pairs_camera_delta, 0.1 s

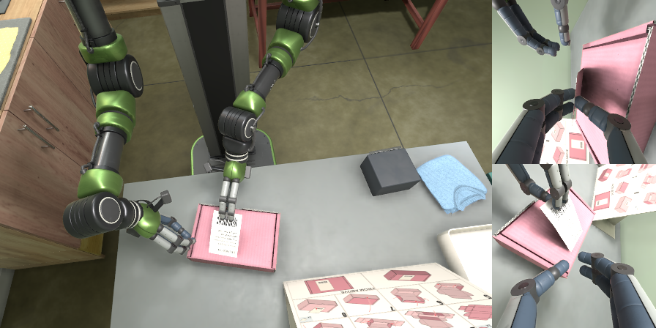R -147 185 678, 69 53 49, 32 39 -86, 14, tips 0 -16 146, 12 14 147, -12 15 147. L -47 131 717, -16 98 -14, 11 15 98, 0, tips 0 8 145, 12 -5 146, -12 -5 146. Base. Camera 819, -5 -46 -89

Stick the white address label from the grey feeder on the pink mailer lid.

R: position x=+11 y=+2 z=+0 grip=+1 thumb thumb_x=+0 thumb_y=+0 thumb_z=+0 index index_x=+0 index_y=+0 index_z=+0 middle middle_x=+0 middle_y=-1 middle_z=+0 | L: position x=+2 y=+3 z=+16 rotation rx=+3.3 ry=+0.6 rz=-0.5 thumb thumb_x=+0 thumb_y=-7 thumb_z=-3 index index_x=+0 index_y=+6 index_z=-2 middle middle_x=+0 middle_y=+6 middle_z=-2
